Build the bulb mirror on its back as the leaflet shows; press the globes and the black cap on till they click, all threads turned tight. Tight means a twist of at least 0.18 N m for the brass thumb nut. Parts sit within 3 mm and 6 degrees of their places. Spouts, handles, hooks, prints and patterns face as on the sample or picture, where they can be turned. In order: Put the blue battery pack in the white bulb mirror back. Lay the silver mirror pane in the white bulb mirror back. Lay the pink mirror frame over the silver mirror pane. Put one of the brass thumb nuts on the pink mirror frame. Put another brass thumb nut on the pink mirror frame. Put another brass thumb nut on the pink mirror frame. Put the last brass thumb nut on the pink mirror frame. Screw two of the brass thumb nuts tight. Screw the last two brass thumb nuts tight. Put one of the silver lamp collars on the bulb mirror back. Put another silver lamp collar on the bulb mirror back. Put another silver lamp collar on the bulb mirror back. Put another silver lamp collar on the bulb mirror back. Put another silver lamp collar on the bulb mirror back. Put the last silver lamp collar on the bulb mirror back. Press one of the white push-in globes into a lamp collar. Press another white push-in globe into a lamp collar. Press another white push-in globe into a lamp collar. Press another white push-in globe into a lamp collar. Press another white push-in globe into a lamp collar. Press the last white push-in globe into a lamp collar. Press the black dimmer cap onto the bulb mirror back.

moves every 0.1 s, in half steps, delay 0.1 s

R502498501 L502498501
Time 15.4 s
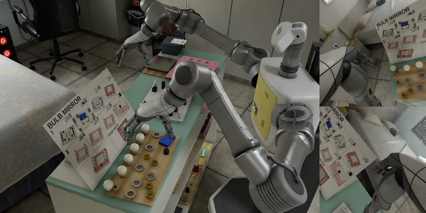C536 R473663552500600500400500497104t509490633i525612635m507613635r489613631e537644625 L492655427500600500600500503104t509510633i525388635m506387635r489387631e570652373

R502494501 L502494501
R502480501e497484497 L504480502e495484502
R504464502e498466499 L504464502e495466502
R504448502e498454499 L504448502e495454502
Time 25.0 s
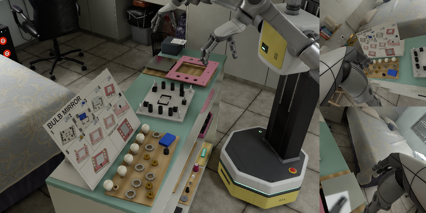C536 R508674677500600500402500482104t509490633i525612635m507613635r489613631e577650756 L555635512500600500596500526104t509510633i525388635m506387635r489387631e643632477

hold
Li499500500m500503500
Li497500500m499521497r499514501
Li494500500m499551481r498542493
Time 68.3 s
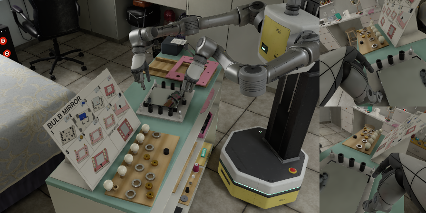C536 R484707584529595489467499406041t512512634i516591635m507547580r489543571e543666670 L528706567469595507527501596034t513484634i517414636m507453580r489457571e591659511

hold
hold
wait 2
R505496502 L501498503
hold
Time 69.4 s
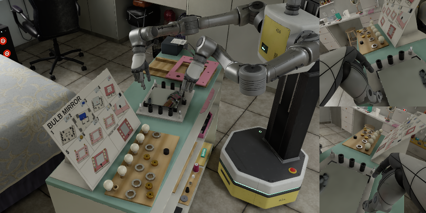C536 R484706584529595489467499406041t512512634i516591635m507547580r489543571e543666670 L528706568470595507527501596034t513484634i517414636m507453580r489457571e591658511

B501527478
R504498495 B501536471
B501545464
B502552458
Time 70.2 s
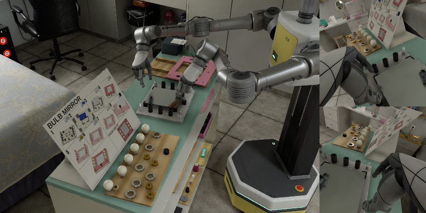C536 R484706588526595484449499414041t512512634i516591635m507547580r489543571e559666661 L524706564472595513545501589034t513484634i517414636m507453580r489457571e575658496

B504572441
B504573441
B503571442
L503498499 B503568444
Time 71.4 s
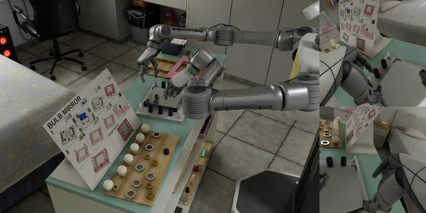C536 R488706597517595474418499442041t512512634i516591635m507547580r489543571e586666633 L514706558480595524578501563034t513484634i517414636m507453580r489457571e532658475

hold
hold
hold
hold
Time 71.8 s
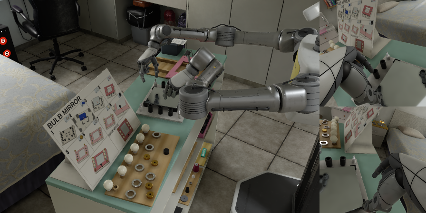C536 R488706597517595474417499444041t512512634i516591635m507547580r489543571e587666631 L514706558480595524579501561034t513484634i517414636m507453580r489457571e531658475

hold
R518492515500506500500t500498500i500502500 L506498511500508500500t500501500i500499500e499484506
R537488534500512500500t499494500i500505500 L512498527500516500500t499505500i499495500
R558488561500520500500t499492500i500508500 L519496546500524500500t499508500i500492500e500474520
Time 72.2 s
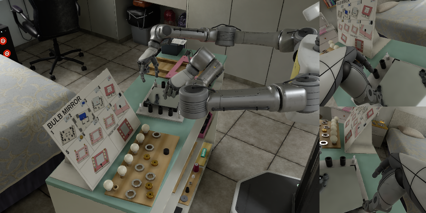C536 R489706598517595474417499445042t512511634i516591635m507547580r489543571e588666633 L514706558481595524580501560035t513484634i517414636m507453580r489457571e531657475

R572492574500526500500i500506500 L525498557500532500500t499511500i500489500e497480527
R579494582500530500500 L526498564500536500500t499509500e500488529
R583496584498530499500 L526500564502538501500e500500529
R583498584498528499500 L526502564503538499500e501504527
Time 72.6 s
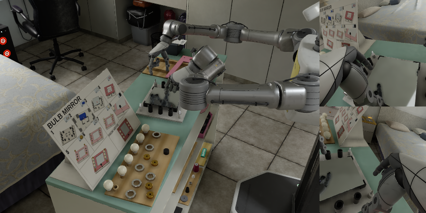C536 R502704612511595472408499461053t511504634i516598635m507547580r489543571e605671653 L518706570486595527591501542050t511495634i516403636m507453580r489457571e531653481

R581496583498528499500 L525502566503538499500
R583502584499530497500 L525506566500538500500e504522530
R580502585501530498500 L525504566502540501500
R581502583500530500500 L525504566503540499500i500499500
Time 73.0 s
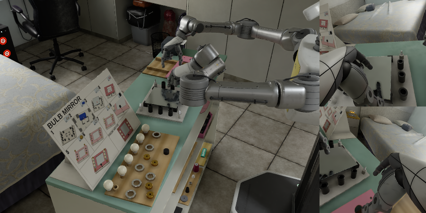C536 R519704630505595469402499481053t511503634i516598635m507547580r489543571e627671668 L524707584495595530599501516053t511497634i516402636m507453580r489457571e531654487

R581502583500530500500 L523506565503538499500
R581502583499530497500 L523508565502538501500
R581506583499528497500e594476525 L524512563502538501500e508508530
R580508580501528498500 L522516558503536499500e507510529
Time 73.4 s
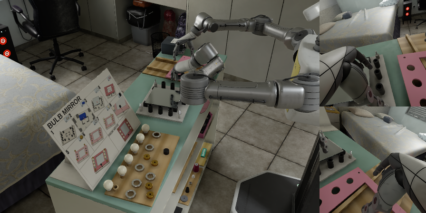C536 R535705648498595469400499504053t511503634i516598635m507547580r489543571e649669676 L529709599503595530599500488054t511497634i516401636m507453580r489457571e532657493

R580508580500530500500 L520520553503534499500e506512525
R580512580500530500500 L513526534503526499500
R579516582501530498500 L508526517502516501500
R576520576501528498500 L503518503502508501500
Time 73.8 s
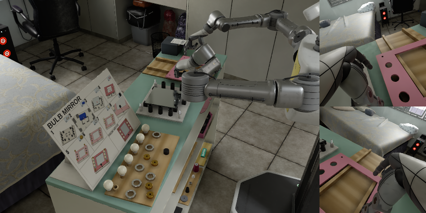C536 R552708666491595470403499525053t511503634i516598635m507547580r489543571e670663679 L533714610511595529594500465054t511497634i516401636m507453580r489457571e533658498

R568526568500526500500
R549532546500520500500
R528534526501514498500
R511524509
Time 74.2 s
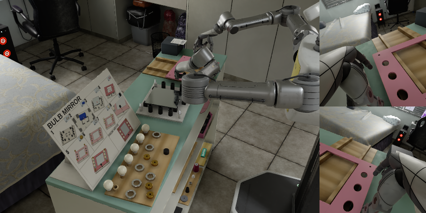C536 R565713680486595472410499543053t511503634i516598635m507547580r489543571e684657679 L534716610511595529592500462054t511497634i516401636m507453580r489457571e534660498

hold
hold
hold
hold
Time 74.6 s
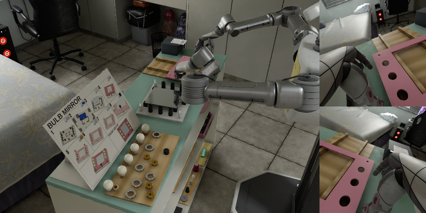C536 R567716682486595472411500545053t511503634i516598635m507547580r489543571e685658678 L533716610512595529592500462054t511497634i516401636m507453580r489457571e534660498

hold
R499498497
R497498497
hold
hold
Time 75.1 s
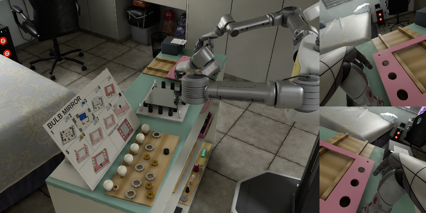C536 R566716681486595472411500545053t511503634i516598635m507547580r489543571e685658679 L534716610512595529592500462054t511497634i516401636m507453580r489457571e534660498

hold
R503512499 L500512500
R503528499499502502500 L501528503
R499534497 L502534505
R498526495 L504528506
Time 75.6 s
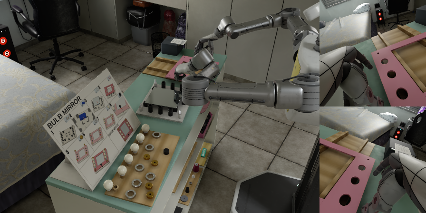C536 R566720682486595472411500546053t511503634i516598635m507547580r489543571e685660678 L534720611512595529592500462054t511497634i516401636m507453580r489457571e534663498

R498516490 L503518503500500500500
R499506488 L505508502
R499498488 L506500505
R497498488 L506498507
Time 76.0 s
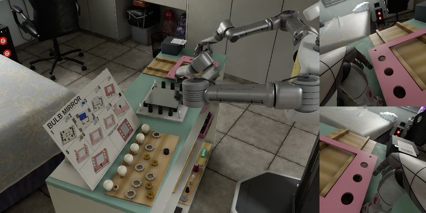C536 R565724680485595472411500546053t511503634i516598635m507547580r489543571e684664678 L534724613512595529592500462054t511497634i516401636m507453580r489457571e535666500

R496498489 L505496509
R497498488 L506496507
Lt500498500i501501500m500500499r500499499
Lm500500498r500499498
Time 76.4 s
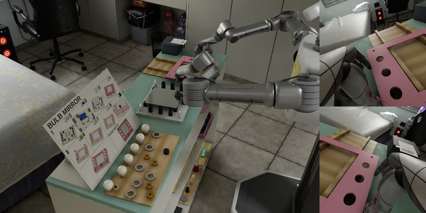C536 R565724679486595473411500546054t511503634i515599635m507547580r489543571e684664678 L534724614512595528592500462054t511497634i515401636m507453580r489457571e535666502

R498496490 Lm500500497r500499497
R498496490500500500500 Lt500497500i501502500m500500497
Ri502500501
Ri503500501
R498488490 L505488502
R498478490i502500500 L505478504e500480509
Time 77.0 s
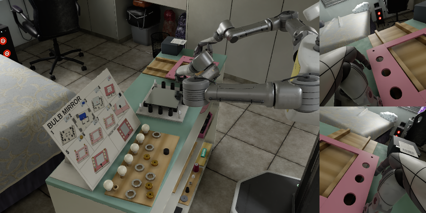C536 R565724679486595473411500546054t511503634i515599636m507547580r489543571e684664678 L535724614512595528592500461053t511497634i515402635m507453576r489456568e535666501

R498472490t500502500i501498500m500500498r500500498 L505470504t500498500e500478509
R498472490t500502500m500500497 L505472502
R498480490r500500497 L505480502m500500501
Rt500503500i502498500m500500498r500501498 Lr500500501
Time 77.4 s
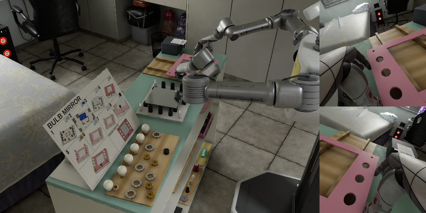C536 R565720679486595473411500546053t511503634i515598635m507547578r489543570e684662679 L534719614512595528592500461054t511497634i515402635m507453576r489456568e535663501

hold
L507496503i502501500
R500492491t500502500 L507492503m500500501
R499476488 L506478501t500498500
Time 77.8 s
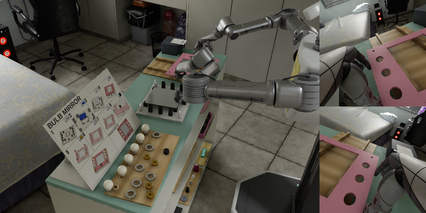C536 R565719679486595473411500546053t511504634i515598635m507547577r489544568e684661679 L534719614512595528592500461054t511497634i515402635m507453577r489456569e535662501

R496462485 L503462497
R487456475501500503500m500500501r500500501 L498456486
R479458460501498503500 L492460470502498501500
R465470436t500502500 L478472446e487482450
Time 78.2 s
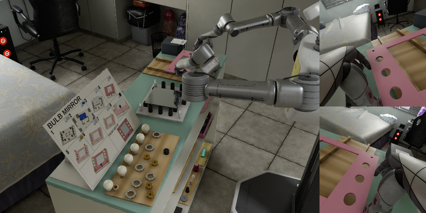C536 R563713677485595473411499546053t511503634i515598635m507547577r489544568e684659679 L533712612512595528592500462053t511497634i515402635m507453578r489456569e534659500

R454484418500496500500 L468486426503496499500e486488430
R445494407500496500500i501499500 L462494415503496499500e487494422
R444496405499496502500 L461496412500496500500e491492417
R445496403499496502500m500500501e422546493 L463496411500496500500
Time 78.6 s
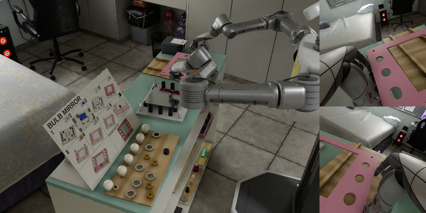C536 R554710662486595473410499543053t511503634i515598635m507547577r489544569e675665679 L526710596510595530593501464053t511497634i515402635m507453578r489456569e531656485

R445494403499494502500 L463496411500496500500
R445494403 L462496410500496500500
R445496403500496500500 L462498410501496498500
R445496403500496500500 L462496410501496498500e511490417
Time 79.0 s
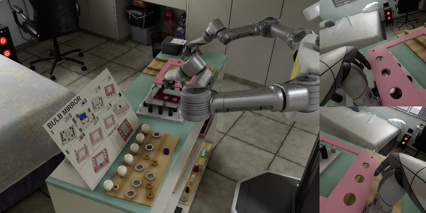C536 R543710644487595473409499540053t511503634i515598635m507547578r489544569e660673677 L517710577509595530594501467053t511497634i515402635m507453578r489456569e531655466

R445494403499496502500 L462496410500494500500e514484421
R445496403499496502500 L462496410e519484423
R445496403497496501500 L463496413500496500500
R446496405499496502500 L464496416503496499500
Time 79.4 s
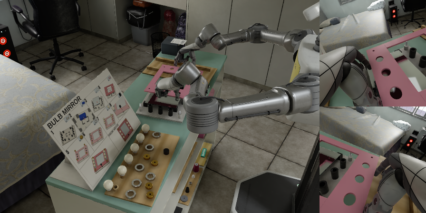C536 R532710626488595472407499537053t511503634i515598635m507547578r489544569e642680672 L508710558509595530595501470053t511497634i515402635m507453578r489456569e534652448

R452500412500496500500 L467500422502496501500
R463506431 L475506443
R478514453499498502500 L485514465500498500500
R488522473e482514485 L496522485
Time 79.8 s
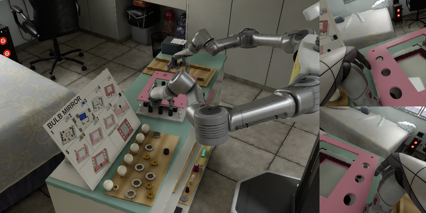C536 R523711611489595472406499535053t511503634i515598635m507547578r489544569e627684664 L501712543508595530596501472053t511497634i515402635m507453578r489456569e539651434

R494526484e490514489 L502526496
R498516490 L504518502
hold
R501498492
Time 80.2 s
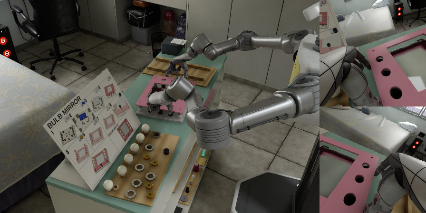C536 R521716609489595472406499534053t511503634i514598635m507547578r489544569e626687663 L499716541508595530596501473053t511497634i515402635m507453578r489456569e540654432

hold
R501498494
R500502496 L506498507
R499506497497500501500 L505500509500500500500
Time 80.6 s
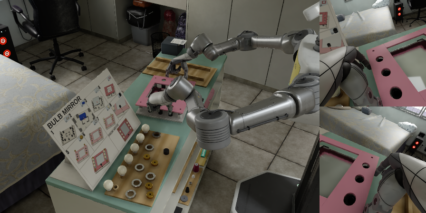C536 R521716609489595472406499534053t511503634i514598635m507547578r489544569e626687662 L500716541508595530596501473053t511497634i515402635m507453578r489456569e540654432

R500510496 L505506509
R500512496 L506512507e495506511
R501516494 L506516505
R501516492 L505514504
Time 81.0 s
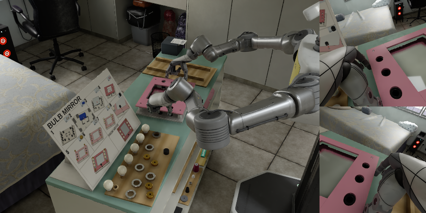C536 R521719610488595471406499534053t511503634i514598635m507547578r489544569e626688662 L499718541508595530596501473053t511497634i515402635m507453578r489456569e540655433

R500516491 L505518504
R501514494 L506514507
R501508494 L506508507
hold
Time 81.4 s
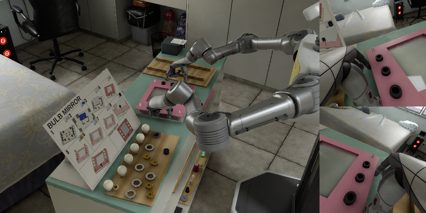C536 R521723610489595471406499534053t511503634i514598635m507547578r489544569e627691662 L499722541508595530596500473053t511496634i515402635m507453578r489456569e540657433

L506498505
hold
Rr500499501
R503498499t500501501i502500501 L503498499t500500501i502500501m500500501r500501501
R506498507t500499501i502502501m500500501r500499502 L501498492t500501500i502499500r500501502
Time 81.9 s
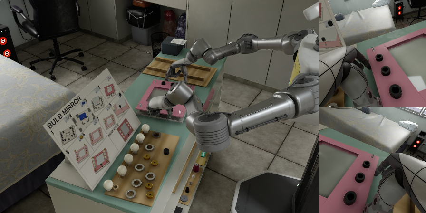C536 R521722610488595471406499534053t511503634i514598635m507547578r489544569e627691662 L499722541508595530596501473053t511496634i515402635m507453578r489456569e540658433

R506496511t500498500m500500502r500500502 L500494489t500502500i501498500m500500502
R506488511i501502500 L499488488i500498500
R506470507i500501500 L500470491
R503454503 L502454496
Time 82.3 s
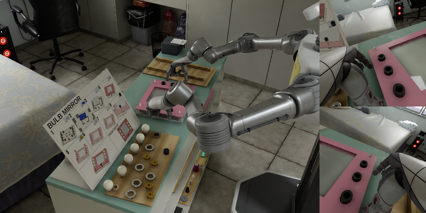C536 R522721612488595471406499534056t511502634i517600636m507547580r489543571e628690663 L499721539508595530596501473056t511498634i516399635m507453580r489457571e541657431

R502450501 L503448499
R502454501 L502454501
R503470499 L503472499e499480506
Re495490502 L503488499e498488505
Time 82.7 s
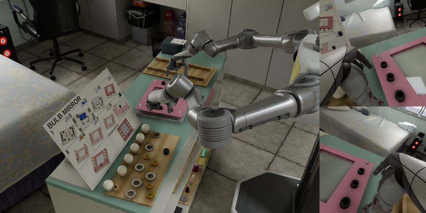C536 R522712612488595471406499534056t511501634i516601636m507547580r489543571e627685664 L499711539508595530596501473056t511498634i516399635m507453580r489457571e541651430

hold
L500496500499500502500
hold
hold
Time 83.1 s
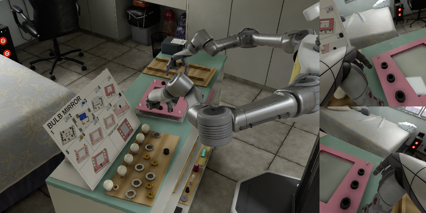C536 R522711612488595471406499534056t511501634i516601636m507547580r489543571e627684664 L499711539507595530596501473056t511498634i516399635m507453580r489457571e541649430

hold
hold
R502498501 L504498502
R503498503
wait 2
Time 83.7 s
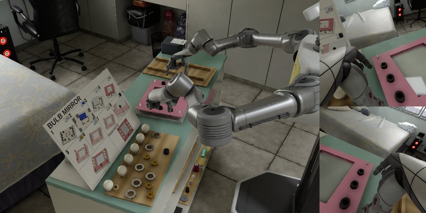C536 R522711612488595471406499534056t511501634i516601636m507547580r489543571e627684665 L499711539507595530596501473056t511498634i516399635m507453580r489457571e541650431

hold
Ri500501500m500500501
Rt500497500i502504500m499501512
Rt499493500i506508500m498515536
Rt498490500i507510500m499538550
Rt499491499i507507499m501561540
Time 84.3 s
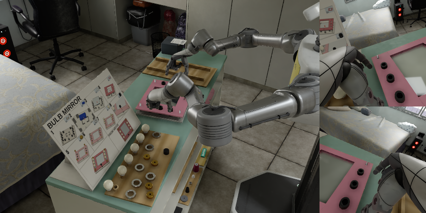C536 R522711612488595471406499534062t510498634i519605636m506548595r489543571e627684665 L499711539507595530596501473056t511498634i516399635m507453580r489457571e541650431

Rm502551520
Rm502531504
hold
hold
